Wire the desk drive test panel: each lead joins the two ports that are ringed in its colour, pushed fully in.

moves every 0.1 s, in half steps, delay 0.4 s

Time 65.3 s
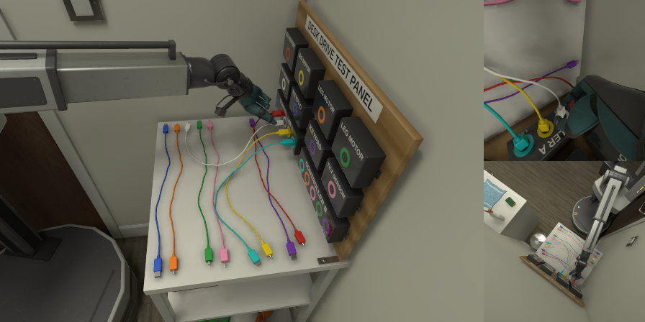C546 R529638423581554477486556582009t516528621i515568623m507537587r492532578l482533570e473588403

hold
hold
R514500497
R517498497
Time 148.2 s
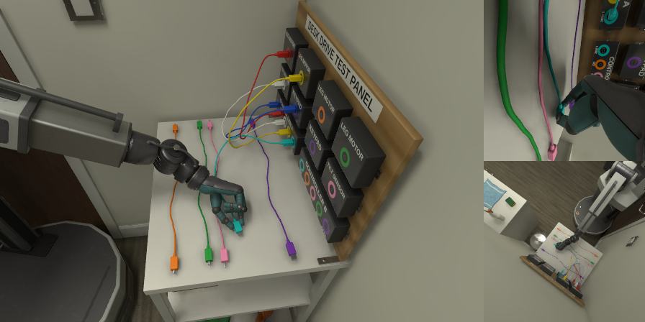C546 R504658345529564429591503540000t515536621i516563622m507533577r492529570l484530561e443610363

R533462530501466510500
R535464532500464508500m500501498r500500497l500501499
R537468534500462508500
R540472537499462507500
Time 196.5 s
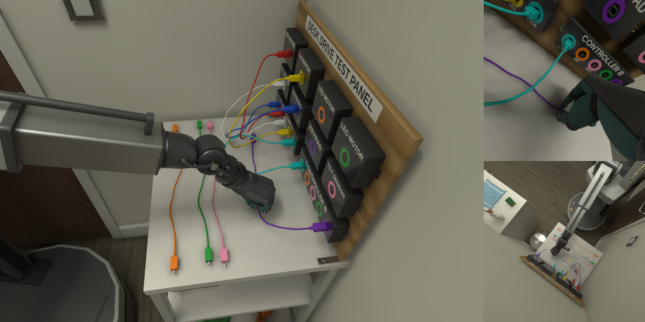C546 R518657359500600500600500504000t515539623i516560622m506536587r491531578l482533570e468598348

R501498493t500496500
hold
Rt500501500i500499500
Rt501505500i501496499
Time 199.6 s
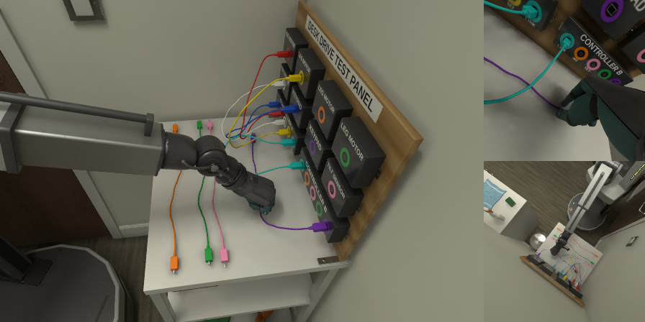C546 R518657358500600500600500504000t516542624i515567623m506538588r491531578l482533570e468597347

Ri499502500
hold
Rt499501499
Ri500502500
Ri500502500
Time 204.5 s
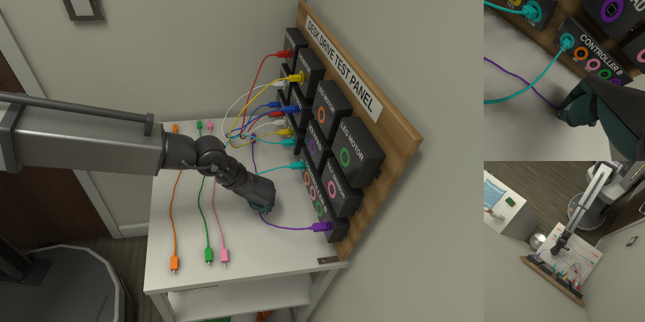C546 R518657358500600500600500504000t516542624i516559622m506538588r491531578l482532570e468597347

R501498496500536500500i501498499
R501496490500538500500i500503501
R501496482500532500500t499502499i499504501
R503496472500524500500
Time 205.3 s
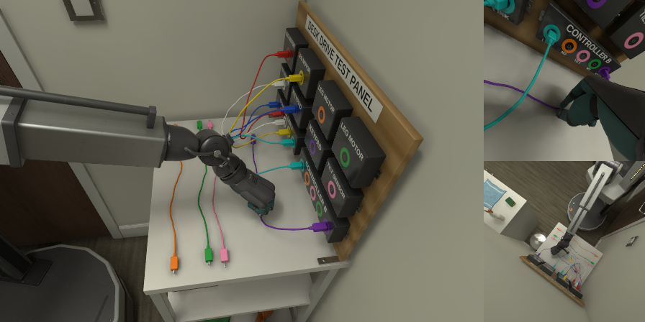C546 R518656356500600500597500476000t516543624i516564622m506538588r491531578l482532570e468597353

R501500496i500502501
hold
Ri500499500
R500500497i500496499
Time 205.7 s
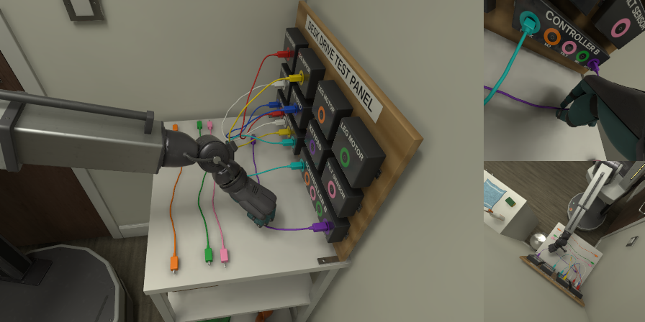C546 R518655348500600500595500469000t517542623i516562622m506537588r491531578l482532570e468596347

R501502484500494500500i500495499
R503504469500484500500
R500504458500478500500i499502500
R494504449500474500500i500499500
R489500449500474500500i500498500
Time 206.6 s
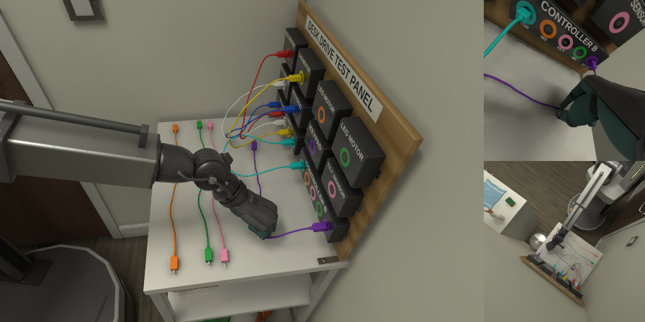C546 R518656340500600499599500483000t517542624i516561622m506537588r491531578l482532570e467597337

R472492458500472500500i499502500
R470492459499474501500i499506501
R467494459499474501500t499509496i500501500m501499498r500500499
R466494460500474500500t500515493i501491498m501498496r500499496l501499497
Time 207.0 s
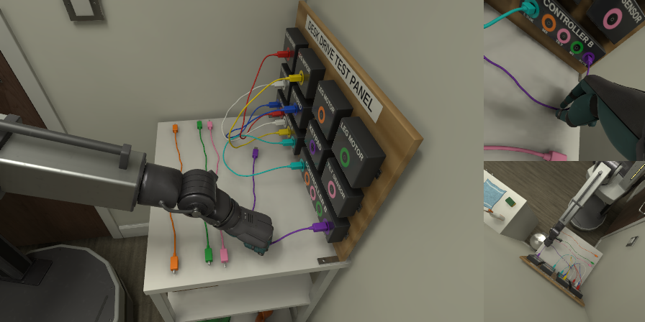C546 R514655330500600499600500502000t517542624i516561622m506537588r491531578l482532570e463596324

R465492462501472501500t501520490i503482496l502499496
R465492462500472503500m500498496r500499496
R463494460499474501500m500498496r500499496l502500496
R462498462499476501500t498508495m500498496r500499496l501499496
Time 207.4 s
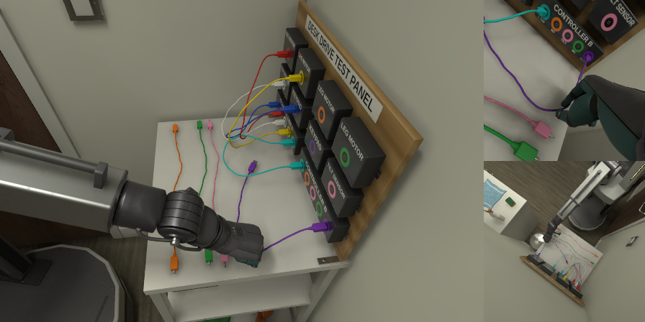C546 R508654322500600499598500522000t517543623i515567623m506537587r492531578l482532570e458594313

R462500465500478503500t498506497m501498496r500499496l501499496
R470502476500484503500t498504498m501498496r500499496l501499496
R482502487m501498496r500499496l501500497
Rr500499496l501500497
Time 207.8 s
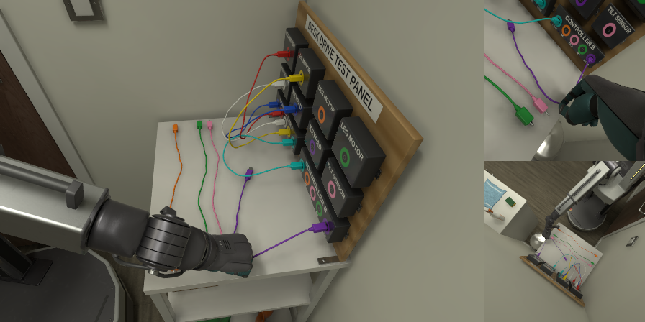C546 R502651315501600499591499540000t519556617i516573623m506537585r492530574l483531566e454592303

Rr500499496l500500498
Rr500499496
R504500501r500500496l500501499
R521496510l500501499
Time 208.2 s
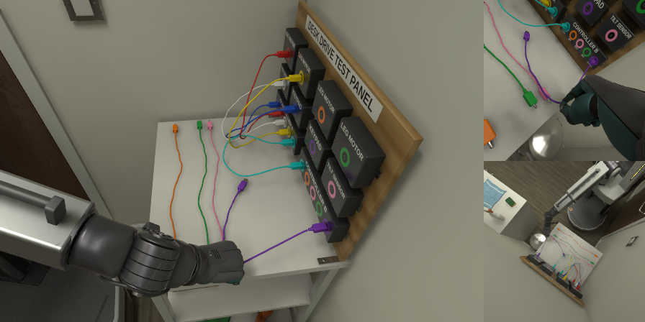C546 R497651311501600500586499550000t519558616i515574623m506538584r492529570l484530561e451591297

R531496500
R535498482r500501498
R538500470m500498496r500501498
R537500466
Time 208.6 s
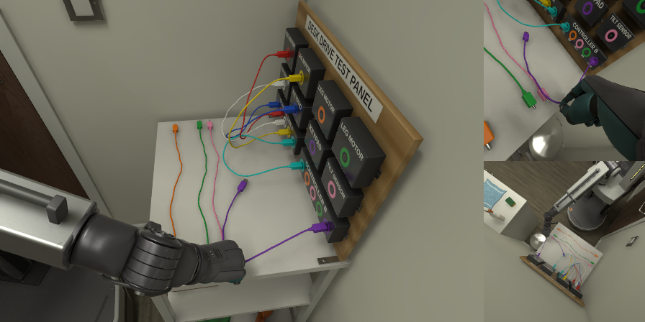C546 R499650311501600500586499550000t519557616i516571623m506538584r492528566l483530557e452591297

R535500465
R534500463
R532502465
R528502466m501498496
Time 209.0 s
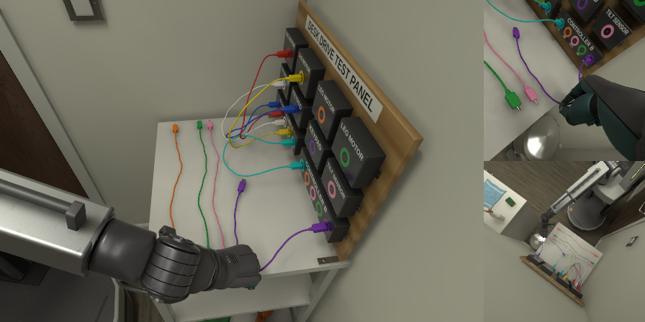C546 R506650308500600499586500550000t519556617i516569623m506537584r492529564l483531557e459591295

R520500477
hold
hold
hold
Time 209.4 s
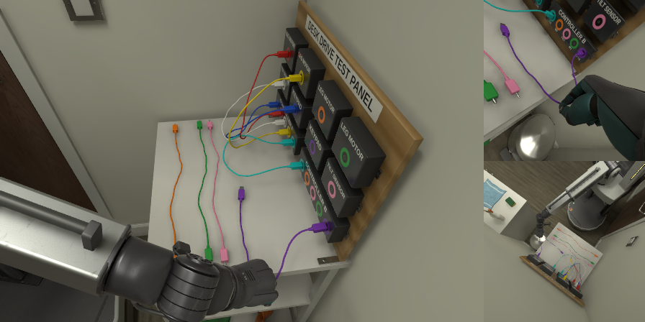C546 R512650301500600500586500550000t519555617i516569623m506537584r492529564l483531557e466591289

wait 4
Rt498505498i502481496m500499497
Rt497494502i501487498m500499498r499500503l500500502
Rt496479505i500496500m500499501r499501506l500500508
Rt496471505i499502500m501500501r499502512l499501512
Rt496468506m501500502
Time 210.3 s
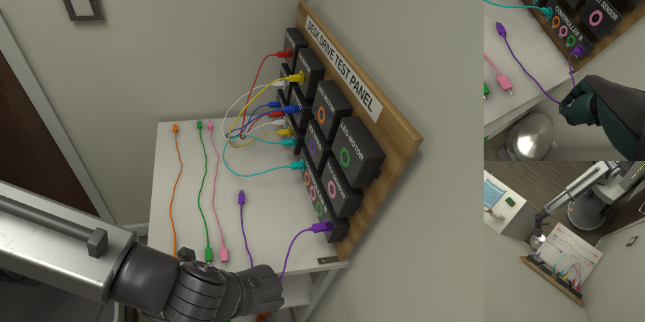C546 R514650298500600499586500550000t519555617i516569623m506537584r492529564l483531557e469592286

Rr500502507
Rt499493501m500500502l500501503
Rt500501500r500500501l501501503
Rt500502500
hold
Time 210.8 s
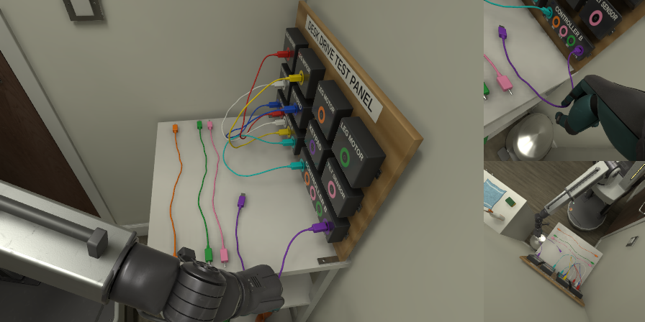C546 R514650298500600499586500550007t515531621i515569623m506536584r491531575l482531567e469592286

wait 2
R504498501
R513492507
R521482513
R524470513
R521458510t500502500i500498500
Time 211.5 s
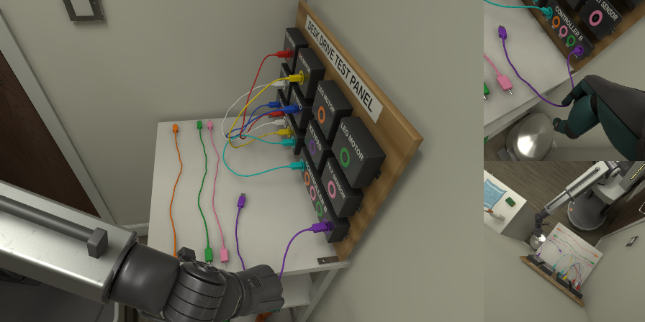C546 R514650298500600499586500550013t515525622i515570623m507536586r491531579l482532570e469592286

R516450507t500503500
R511452506
R506472503
hold
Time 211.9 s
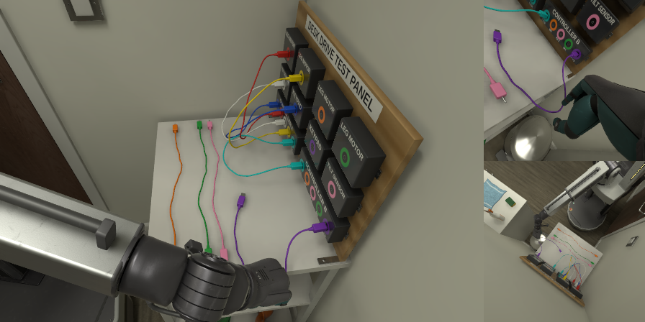C546 R518646301500600499586500550013t515525622i515570623m507536586r491531579l482532570e472588288

hold
R493502518508508503500
R484504541517518506500
R479504555523524506500
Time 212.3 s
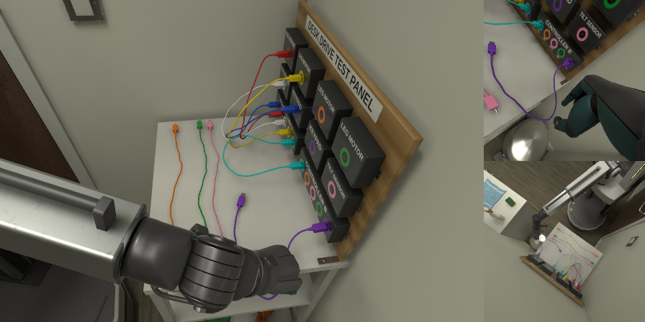C546 R520637302500600499586500550010t515527622i515568623m507536586r491531579l482532570e474581289

R476504561525526506500
R475506562527528507500
R476510564527528507500
R477512562528528506500
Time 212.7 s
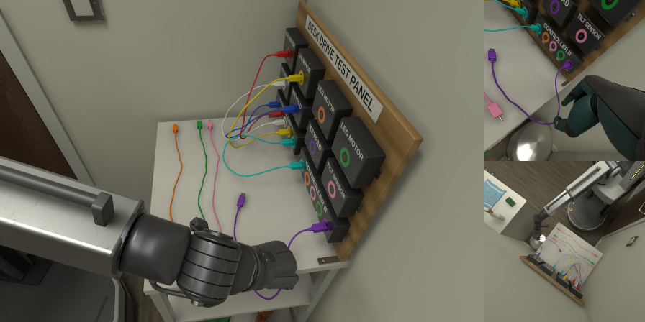C546 R519638306498600505589499545010t515528622i515568623m507536586r491531579l482532570e472582292

R477512562528528506500
R479516564528528506500
R482518564527528504500
R483522562527526504500
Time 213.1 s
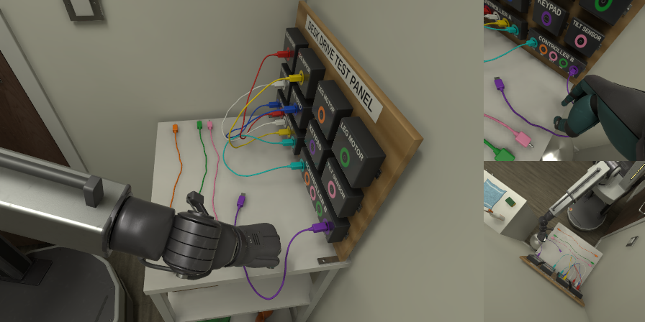C546 R514639319497598521596497528010t515528622i515568623m507536586r491531579l482532570e465585300

R485526561527526504500
R486532559528528506500
R487536558527528504500
R489538551524524504500
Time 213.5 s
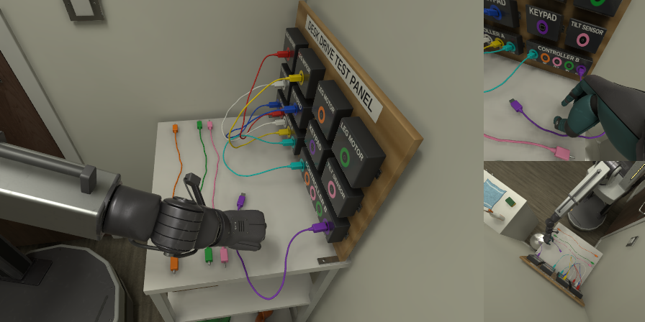C546 R509641333499591541600497507010t515528622i515568623m507536586r491531579l482532570e458590309

R492532540520520503500
R497518523511512500500
R499508507
R500500500500500500500
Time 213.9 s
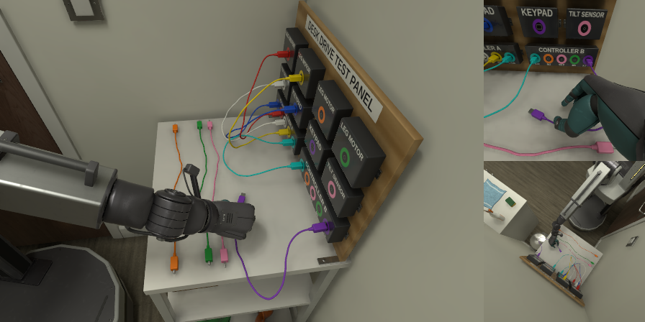C546 R506648348507580559599502485010t515528622i515568623m507536586r491531579l482532570e452599319

hold
hold
R506504511
R510510524501500501500
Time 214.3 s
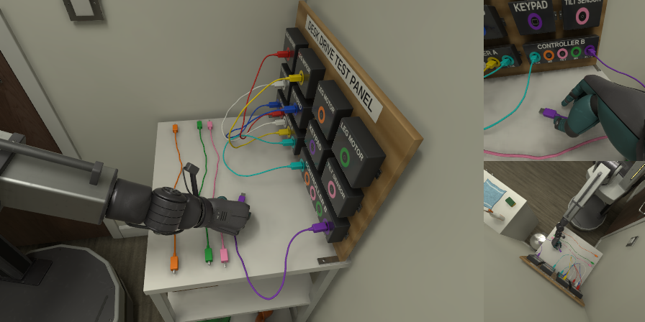C546 R505652354513575565597505475010t515528622i515568623m507536586r491531579l482532570e449604324

R510518527
R509522523
R506522514
R501518507
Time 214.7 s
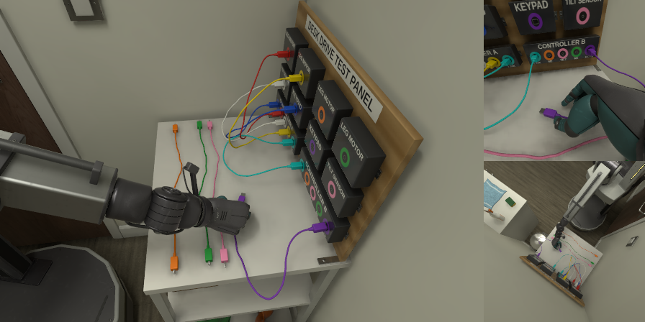C546 R505652355513575565597505475010t515528622i515568623m507536586r491531579l482532570e449605325

R500510500
hold
hold
Rt500502500i500497500
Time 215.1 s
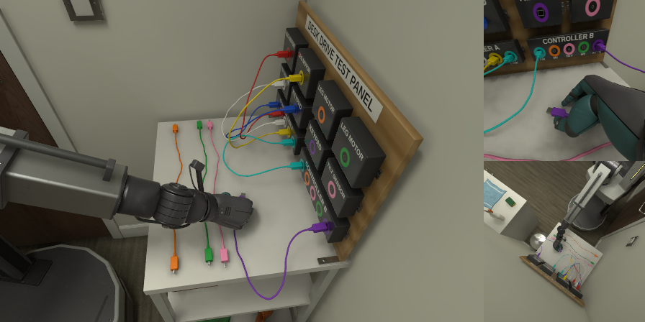C546 R507657360512574566597506475010t515528622i515568623m507536586r491531579l482532570e451608329

Rt500505500i501494499
Rt500505500i501494499
Rt500505500
Rt500505500i500497500
Rt500501499i500504501
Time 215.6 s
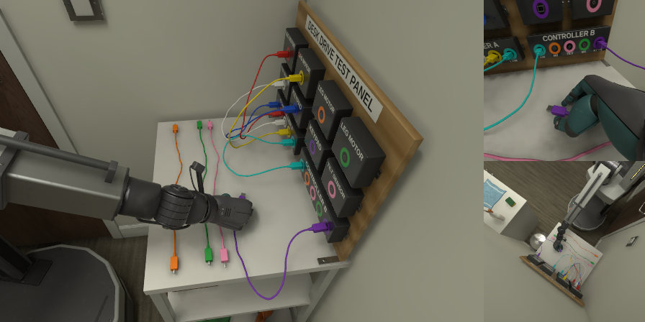C546 R507658361512574566597506475010t515528622i515568623m507536586r491531579l482532570e451609329

Rt500506498i500499500m500500499r500499498l500500499
Rt501511495i501492498m500498496r500499496l501499496
Rt501514494i501488497
Ri502489497m500498496r500499496l502499496
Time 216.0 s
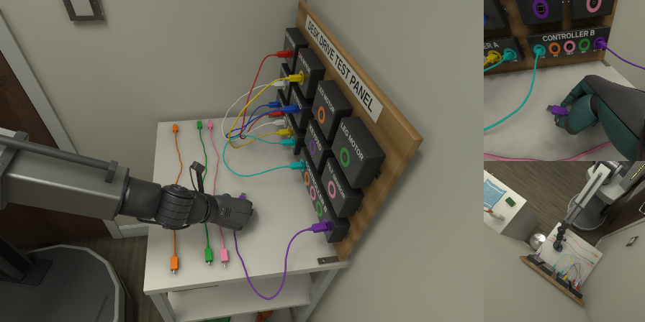C546 R507658361512574566597506475002t515533623i516563622m507536586r491531579l482532570e451609329

Rt501513496i502487497m500498496r500499496l502500496
Ri502486497m500498496r500499496l502500496
Rm500499496r500499496l501499496
R501498499m500499496r500499496l500499496
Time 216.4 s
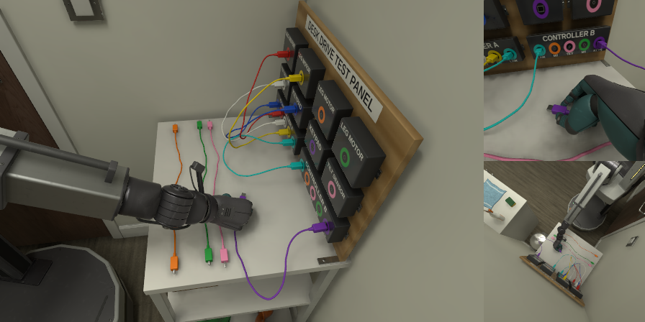C546 R507658361512574566597506475000t515536621i516564622m507535583r492531576l482531567e451609329

R501488499m500499496r500499496
R503476497t502514494i502488497m500499496r500499496l500500498
R510468490500510503500t502515494m500499496r500499496l500501498
R518464484500520506500
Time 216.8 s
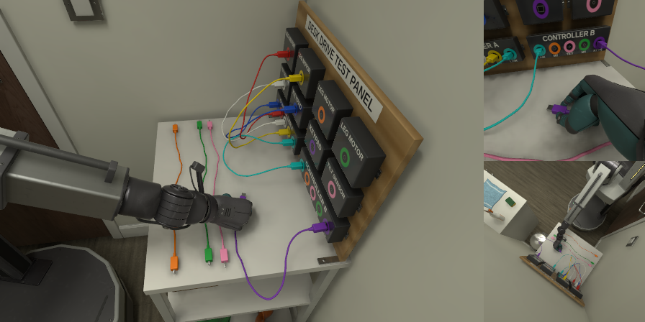C546 R507658361512574566597506475000t515537621i516564622m507533579r492530572l484531563e451609329

R528458483499528507500t502513495m500500497r500500496l500501498
R533452484499534507500
R534448489500536506500
R533448496500536503500m500501498r500501498
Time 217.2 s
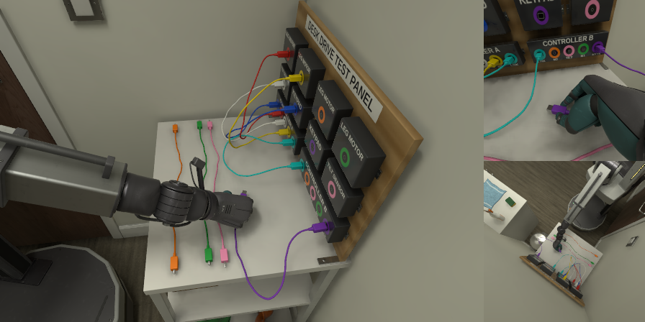C546 R508654360513575565596506473000t515536621i516563622m507532574r492528568l483530559e451605329

R531448503500536503500
R531448508499538501500
R530454510497538500500
R528456514497536497500
